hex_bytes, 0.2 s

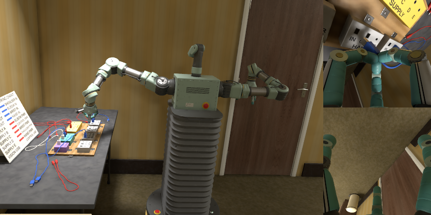R 697 445 1930, 0 100 0, -9 0 100, 142, tips 0 -82 147, 71 41 147, -71 41 147. L -449 594 1682, -14 86 50, -92 -30 26, 1, tips 0 10 133, 6 -3 130, -7 -6 133. Base. Camera 719, 2 27 96, 100 -7 0

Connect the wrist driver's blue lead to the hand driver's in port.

8058007FE8008008000008008008008008008008008008008337E18567FE7F77F3FFF8007F17FB7EE80F7F181880F7F1800800800
